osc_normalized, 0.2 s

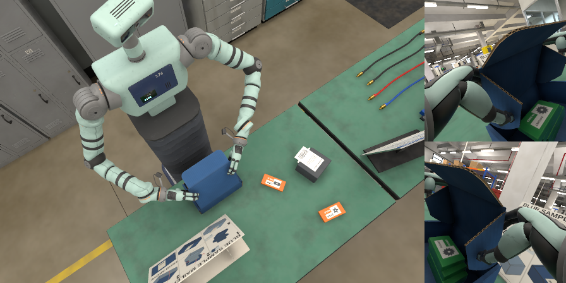R 416 -107 155, 18 65 -73, 77 38 52, 50, tips 14 7 105, 18 71 105, 3 69 105. L 414 93 156, 19 -65 -73, -78 36 -52, 55, tips 13 -4 104, 18 -73 105, 3 -69 105. Base. Camera 796 -105 1320, -41 16 -90, 55 83 -11

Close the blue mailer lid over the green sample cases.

[-0.066, -0.001, -0.084, -0.007, -0.149, -0.004, 0.44, 0.003, 0.081, -0.012, -0.006, -0.053, -0.006, 0.000, -0.026, -0.006, -0.069, 0.000, -0.084, 0.005, -0.156, -0.006, 0.00, 0.000, -0.017, -0.002, 0.000, 0.008, 0.003, 0.000, 0.000, 0.000, 0.000, 0.000, 0.000]
